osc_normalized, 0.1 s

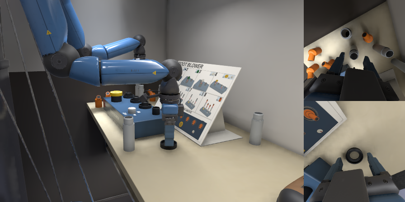R 475 -233 35, 0 0 -100, -29 -96 0, 78. L 513 380 141, 7 13 -99, 88 -48 0, 60. Base. Camera 238 -887 330, 25 94 -24, 97 -26 1

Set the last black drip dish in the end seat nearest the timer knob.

[0.001, 0.000, -0.034, 0.000, 0.000, 0.000, -0.65, 0.000, 0.000, 0.000, 0.000, 0.000, 0.000, -0.27, 0.000, 0.000, 0.000]
